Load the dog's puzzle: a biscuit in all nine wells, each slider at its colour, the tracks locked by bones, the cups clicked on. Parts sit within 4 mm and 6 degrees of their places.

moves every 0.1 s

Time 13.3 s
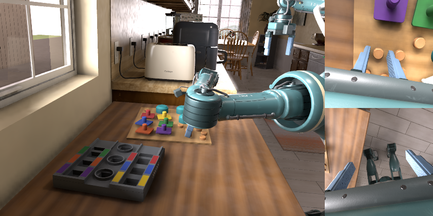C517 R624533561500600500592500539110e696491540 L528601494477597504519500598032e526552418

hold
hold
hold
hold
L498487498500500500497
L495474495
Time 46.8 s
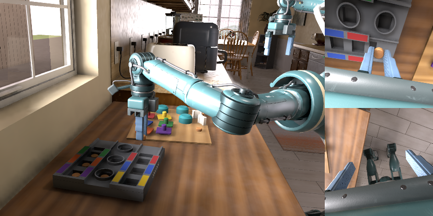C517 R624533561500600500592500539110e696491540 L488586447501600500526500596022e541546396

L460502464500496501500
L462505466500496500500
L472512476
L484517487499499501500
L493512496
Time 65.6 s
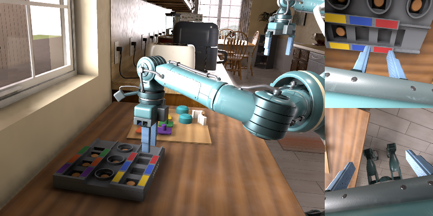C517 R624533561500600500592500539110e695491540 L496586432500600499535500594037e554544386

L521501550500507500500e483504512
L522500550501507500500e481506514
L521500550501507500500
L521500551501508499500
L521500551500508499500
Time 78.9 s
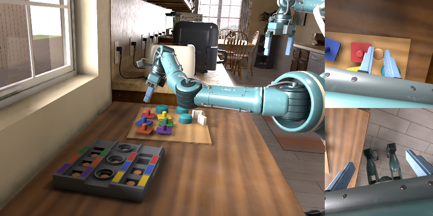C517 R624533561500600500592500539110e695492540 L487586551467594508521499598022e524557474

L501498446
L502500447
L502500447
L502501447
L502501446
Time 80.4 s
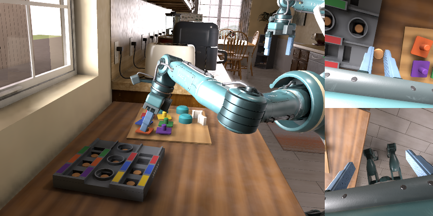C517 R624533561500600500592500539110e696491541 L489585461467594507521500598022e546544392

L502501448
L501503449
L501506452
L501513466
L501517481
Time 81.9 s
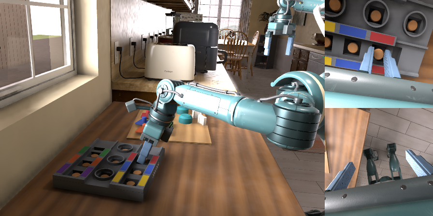C517 R624533561500600500592500539110e695491540 L490597433468594507521500598022e565546380

L500500500
hold
hold
hold
hold
L501486504
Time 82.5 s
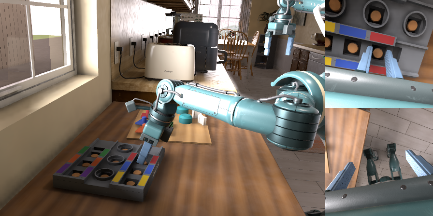C517 R624533561500600500592500539110e695491540 L490597433468594507521500598028e565546380

L503473511500499500504
L506473526499498499500
L509480542499497498500
L511489551500496498500e467499520
L513497553500496498500
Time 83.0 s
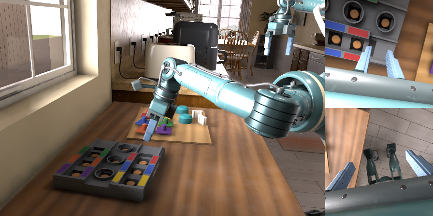C517 R624533561500600500592500539110e695491540 L494585450469595505516500599032e554543386

L513500554500497498500
L512501555500497498500
L512501554500496498500
L512501554500496497500
L512503554500497497500
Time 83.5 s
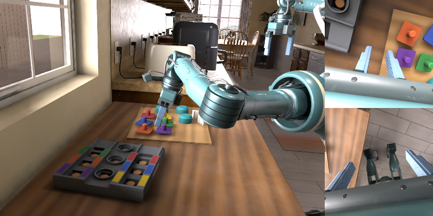C517 R624533561500600500592500539110e696491540 L501585480473596502510500600032e533546407

L512507551501497498500
L510511540501497499500
L506512526500498499500
L503508513500499499500
L501503504
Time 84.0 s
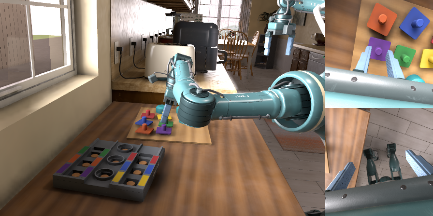C517 R624533561500600500592500539110e696491540 L505590498476597501505500600032e524553424

hold
hold
hold
L500510500500501500500
L500519500500503500500
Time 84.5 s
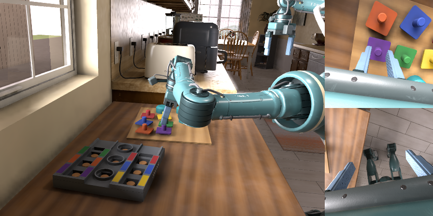C517 R624533561500600500592500539110e696491540 L505593498476597501506500600032e524553424

L500519499
L500514500500501499500
L500508500
hold
hold
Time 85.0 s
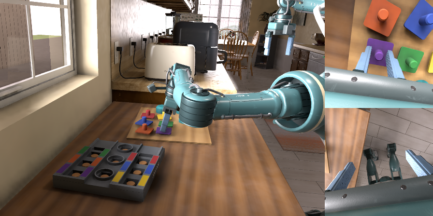C517 R624533561500600500592500539110e696491540 L505599498477597502508500600032e524553423

L500499500500500500482
hold
hold
hold
hold
hold
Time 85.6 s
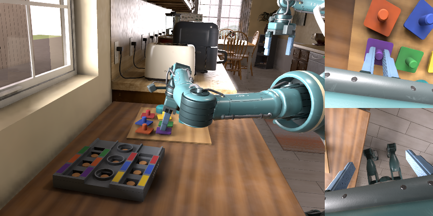C517 R624533561500600500592500539110e696491540 L505598498477597502508500600017e524553423

L497486498500500500496
L493472494500501500500
L483469484500502500500
L471473474500503500500
L463483468500503500500
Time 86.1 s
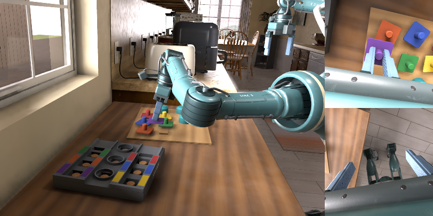C517 R624533561500600500592500539110e696491540 L495585490477597503511500599017e526551419

L460493465500503501500
L458499464500503501500e509496482
L458500463500503500500
L458500463499503500500
L458501463499503501500
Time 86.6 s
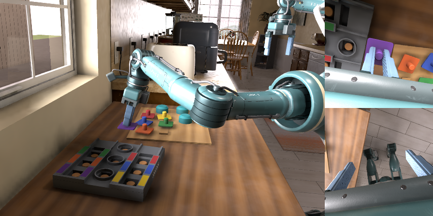C517 R624533561500600500592500539110e696491541 L472585470478597504517500599017e530548410

L459503465500503501500
L462508466500503501500
L472515476
L485519488
L494513496
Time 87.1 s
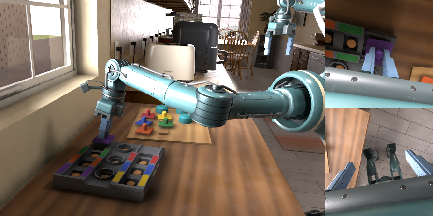C517 R624533561500600500592500539110e696491541 L457591457477597505520500598017e531548410

hold
hold
hold
hold
L500506501500501500500
L500510501
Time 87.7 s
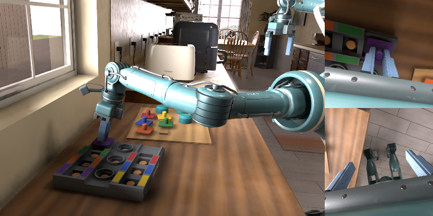C517 R624533561500600500592500539110e696491541 L457593457477597505521500598017e531547410

L500510500
L500507500500500500510
L500504500500500500506
hold
hold
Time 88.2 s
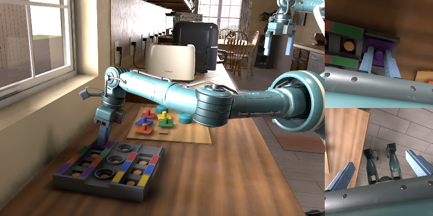C517 R624533561500600500592500539110e696491541 L457596457477597505521500598023e531547410

hold
hold
L498500494
L497500486
L495500477
L494500470
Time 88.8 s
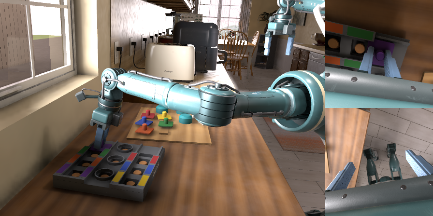C517 R624533561500600500592500539110e696491541 L455596449477597505521500598023e532547408

L493500466
L492500464
L492500463
L492500463
L492500462
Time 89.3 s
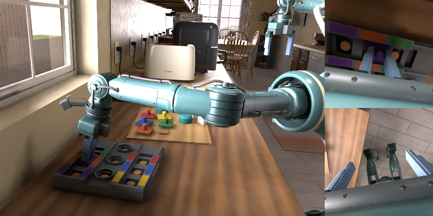C517 R624533561500600500592500539110e696491541 L451596429477597505521500598023e536545403

L492500463
L493500466
L494500471
L495500478
L497500486
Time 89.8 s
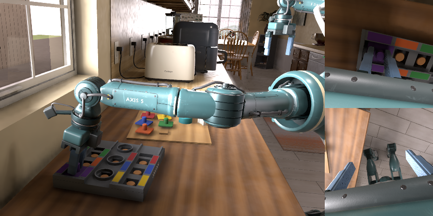C517 R624533561500600500592500539110e696491541 L448596414477597505521500598023e536545403

L499500494
hold
L500500500
hold
L500498500
L501487503
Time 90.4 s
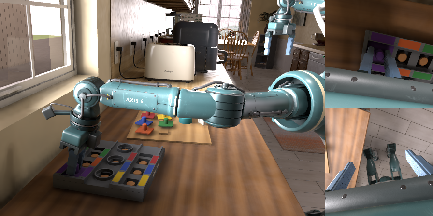C517 R624533561500600500592500539110e696491541 L448595413477597505521500598023e536545403

L503475508500500500509
L509471519e502498497
L515474531500501499500e504496496
L519484540499502498500e504495497
L521495545e502497498
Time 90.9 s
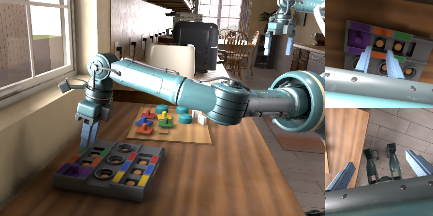C517 R624533561500600500592500539110e695491540 L455583428478598504523501597032e537543402

L521500548500501498500
L522501548
L522501548500501498500
L522501548500502498500
L522500548500502498500
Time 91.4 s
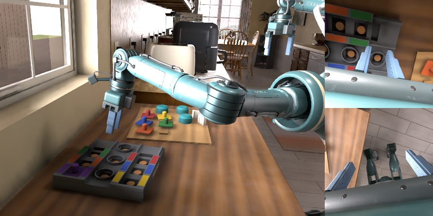C517 R624533561500600500592500539110e696491540 L466583452481598504525501597032e535543404

L522500547500501498500
L522500547500501498500
L522501547500501498500
L522501547500501498500
L521502547500501498500
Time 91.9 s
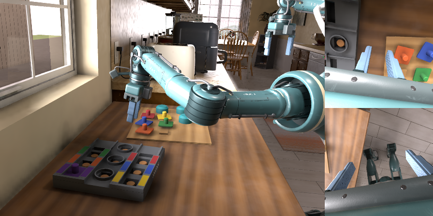C517 R624533561500600500592500539110e696491540 L479583481485599504527500596032e528548415

L521507545500501498500
L519513542500501498500
L514517531500501499500
L509517519500501499500
L504511508500501499500
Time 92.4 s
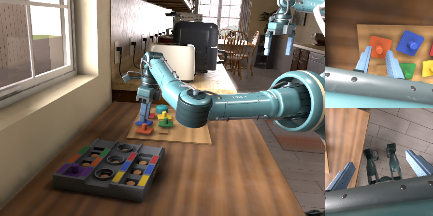C517 R624533561500600500592500539110e696491540 L487591497487599504528500596032e523555428

hold
hold
hold
hold
L500509500
L501518500
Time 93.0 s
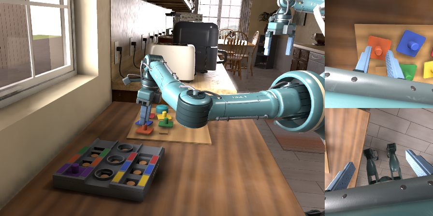C517 R624533561500600500592500539110e696491540 L487594498487599504529500596032e523555428

L501519500
L500514500
L500507500
hold
hold
L500500500500500500482
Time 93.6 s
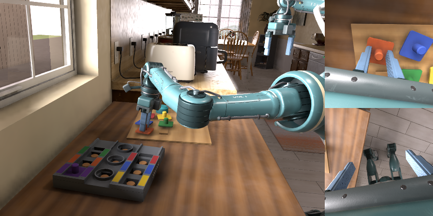C517 R624533561500600500592500539110e696491541 L488599498488599504528500596032e523555426

hold
hold
hold
hold
hold
L499488498500500500496
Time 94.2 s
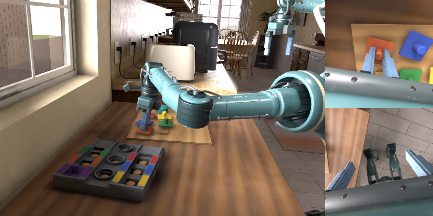C517 R624533561500600500592500539110e696491540 L487599498488599504528500596017e523555426

L497475495
L491466488500499500500
L485465480500498500500
L479475470500498500500
L474488463500498501500
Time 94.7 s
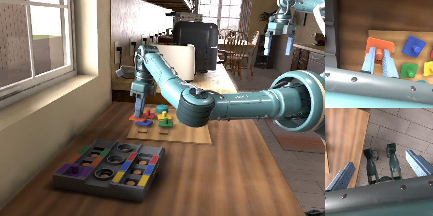C517 R624533561500600500592500539110e696491540 L483584491488599504527499596017e524553425

L471496460500498501500
L470499460500498500500
L471500460499498500500
L471502460499498501500
L473510463500498501500e503498492
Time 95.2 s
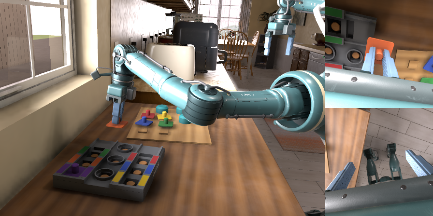C517 R624533561500600500592500539110e696491541 L465583467487599503523500597017e527549417

L477518468500498500500e502502494
L484520479e502501496
L492519490e503497496
L498512497e502498497
hold
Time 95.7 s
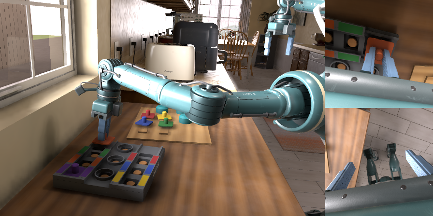C517 R624533561500600500592500539110e696491541 L458592457487599503521500598017e528549415

hold
L500500500
hold
L499505500
L498509500
L499510500
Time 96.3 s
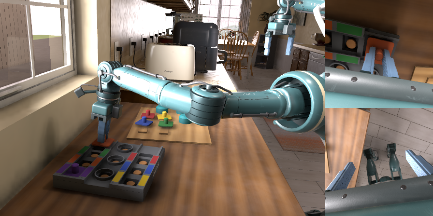C517 R624533561500600500592500539110e695491540 L457594457487599503521500598017e528549415

L500507500500500500510
L500503500500499500506
hold
hold
hold
hold
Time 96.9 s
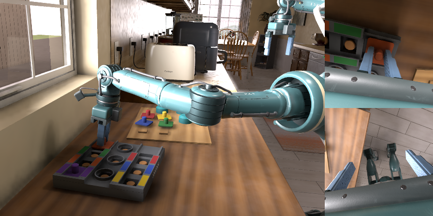C517 R624533561500600500592500539110e695491540 L457596457487599503520500598023e528549415

L499500493
L497500485
L494500475
L493500468
L492500462
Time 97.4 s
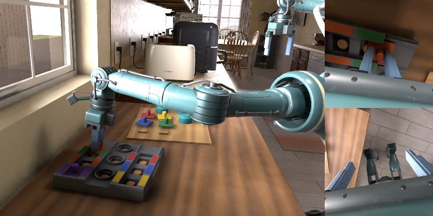C517 R624533561500600500592500539110e695491540 L455596444487599503520500598023e530547412

L492500461
L492500463
L493500468499501500500
L495500476
L497500484
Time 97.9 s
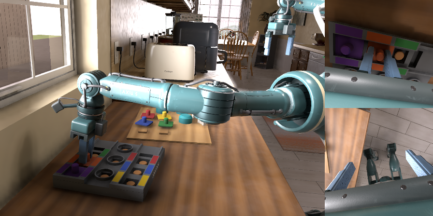C517 R624533561500600500592500539110e696491540 L451596428487599503521500598023e531545409

L499500492
hold
hold
hold
L501487503
L504474508500499500509
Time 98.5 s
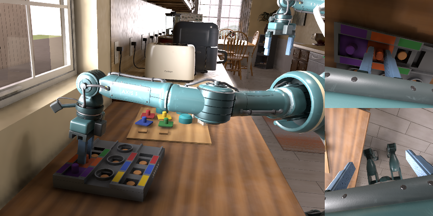C517 R624533561500600500592500539110e695491540 L451595426487599502521500598023e532545409

L512471519
L519475530500499499500
L525485538500499498500
L528495543500499497500
L528499544500499497500
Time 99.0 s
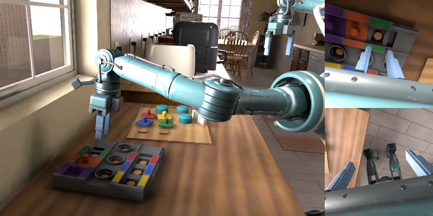C517 R624533561500600500592500539110e695491540 L460583441489599502519500598032e533543407

L528500545500499498500
L528501545500498498500
L528501545500498498500
L528501545500499497500
L528500545500499497500
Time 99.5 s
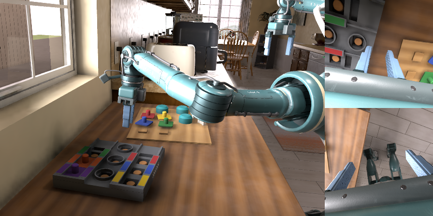C517 R624533561500600500592500539110e695491540 L476583466492600501516501599032e529546413

L528500544500499498500
L529501545500499498500
L528501545500499498500
L528501545500499498500
L528500544500498498500e489515536
